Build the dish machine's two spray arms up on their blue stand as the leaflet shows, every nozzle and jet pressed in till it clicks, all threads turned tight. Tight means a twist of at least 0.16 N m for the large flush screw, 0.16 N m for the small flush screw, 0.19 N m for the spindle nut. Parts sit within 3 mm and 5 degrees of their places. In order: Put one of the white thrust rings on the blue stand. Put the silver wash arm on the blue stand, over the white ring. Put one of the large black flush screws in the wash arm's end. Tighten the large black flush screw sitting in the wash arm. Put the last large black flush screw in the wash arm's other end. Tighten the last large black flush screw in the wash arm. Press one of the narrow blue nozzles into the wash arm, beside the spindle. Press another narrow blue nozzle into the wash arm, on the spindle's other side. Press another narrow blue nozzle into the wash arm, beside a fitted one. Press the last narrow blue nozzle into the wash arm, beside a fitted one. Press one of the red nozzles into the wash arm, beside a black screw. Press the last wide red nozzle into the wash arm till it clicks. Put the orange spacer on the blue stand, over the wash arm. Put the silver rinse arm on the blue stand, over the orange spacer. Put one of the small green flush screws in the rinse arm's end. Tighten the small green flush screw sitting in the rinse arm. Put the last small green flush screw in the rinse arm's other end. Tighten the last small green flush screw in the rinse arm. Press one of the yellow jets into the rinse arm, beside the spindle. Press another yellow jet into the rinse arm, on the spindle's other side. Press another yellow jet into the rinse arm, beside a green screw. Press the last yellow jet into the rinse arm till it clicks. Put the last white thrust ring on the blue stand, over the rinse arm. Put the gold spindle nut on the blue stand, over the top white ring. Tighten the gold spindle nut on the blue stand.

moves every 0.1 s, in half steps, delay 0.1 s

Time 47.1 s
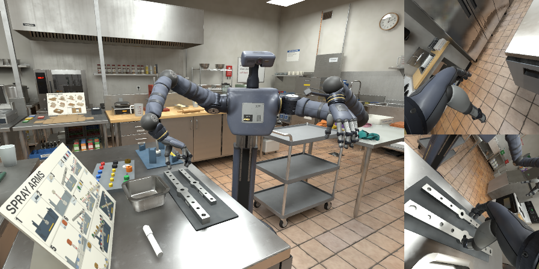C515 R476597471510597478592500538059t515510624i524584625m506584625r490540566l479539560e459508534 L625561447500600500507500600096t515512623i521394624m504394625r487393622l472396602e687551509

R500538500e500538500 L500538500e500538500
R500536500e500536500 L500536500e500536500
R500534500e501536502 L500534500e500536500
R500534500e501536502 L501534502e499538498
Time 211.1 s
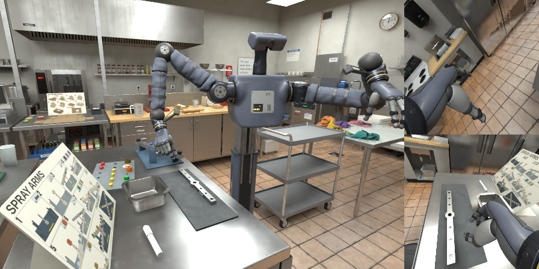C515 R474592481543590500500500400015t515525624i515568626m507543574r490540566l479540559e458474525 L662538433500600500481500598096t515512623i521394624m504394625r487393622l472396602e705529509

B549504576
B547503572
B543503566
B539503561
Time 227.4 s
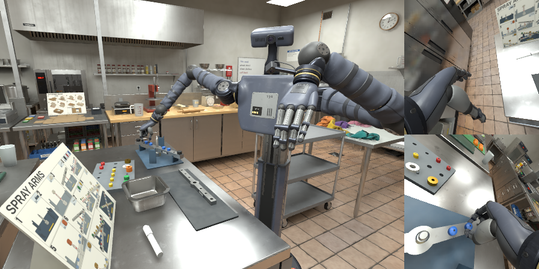C515 R413603588500600500402500479005t516532624i518560625m507545563r490543556l478542551e487498610 L553538379500600500560500580096t515512623i521394624m504394625r487393622l472396602e638529398

R500526500
R500526500499500498500t503524490i502475489
R496504501
R497504502
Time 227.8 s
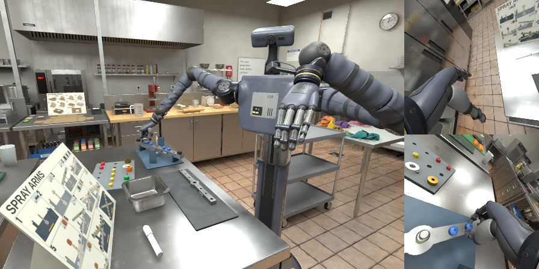C515 R413604587499600500402499480005t514533624i517560625m507545563r490543556l478542551e487498610 L553538379500600500560500580096t515512623i521394624m504394625r487393622l472396602e638529398

R496504501
hold
hold
hold
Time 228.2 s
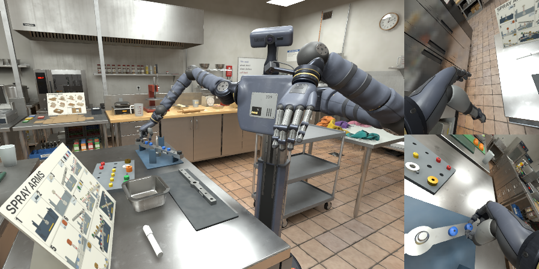C515 R412604587500600500402500479006t514531624i517559625m507545563r490543556l478542551e487497610 L552538379500600500560500580096t515512623i521394624m504394625r487393622l472396602e638529398

R500504500t502517495i502484494
R501504502500502500500t500504499i500496499
R501504502500504500500t500499500i500501500
Rt500498500i500502500
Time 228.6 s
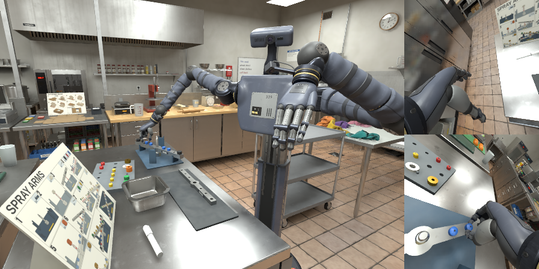C515 R412604587500600500402500480007t513531624i516560625m507545563r490543556l478542551e488498611 L552538379500600500560500580096t515512623i521394624m504394625r487393622l472396602e638529398

R501504502502504499500t500497500i500503500
R500500500t501495500i500506500m500500501r500499501l500500501
R499478498500502500500t501494500i499508500m500499506r500498504l500500503
R495454493i499508500m500498507r500499503l500499503
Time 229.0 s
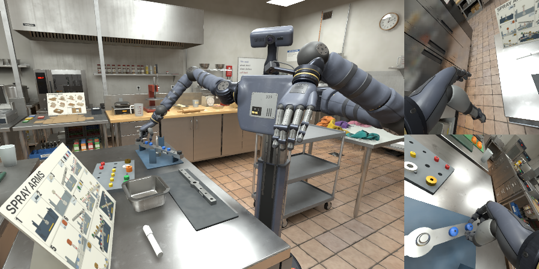C515 R412602587500600500402500483015t514526624i516566625m507544564r490542557l478542552e488497611 L552538379500600500560500580096t515512623i521394624m504394625r487393622l472396602e638529398

R481444469500504500500t501499500i499503500m500499507r500498506l501498506
R467448442500508500500m499500506r500499504l500499503
R456460423500510500500r500500504l500500503
R450472418500510500500r500500503l500500502
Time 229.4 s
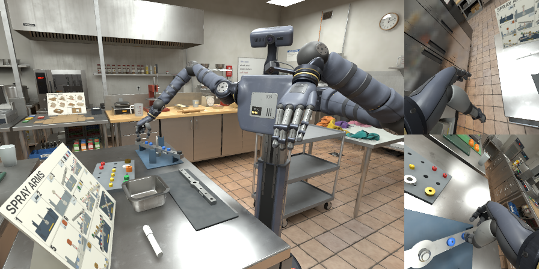C515 R408592579500600500401500487017t515524624i515570625m506543572r490541562l478540557e485491606 L552538379500600500560500580096t515512623i521394624m504394625r487393622l472396602e638529398

R447486417500510500500
R448494415500510500500m500500501r500500502
R449500413500508500500r500500502l501500501
R449502413500508500500
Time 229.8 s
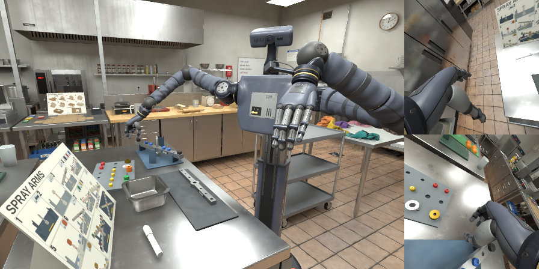C515 R396589557501600500400501495017t515524624i515570625m506543574r490541565l478540559e476503602 L552538379500600500560500580096t515512623i521394624m504394625r487393622l472396602e638529398

R449512413501510502500l500499501
R449522416500510503500
R450534418498508501500
R452542421500508500500
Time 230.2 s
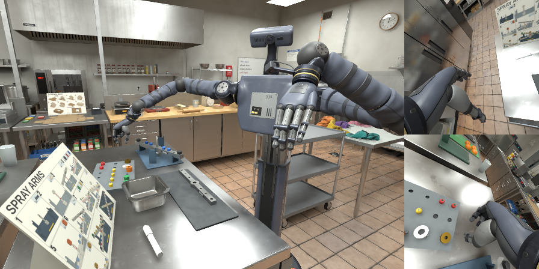C515 R385594538501600500400501502017t515524624i515570625m506543574r490541566l478539560e465524593 L552538379500600500560500580096t515512623i521394624m504394625r487393622l472396602e638529398

R456546423501508502500
R458546427501508502500l501500500
R464540438500506503500
R471532452501504504500
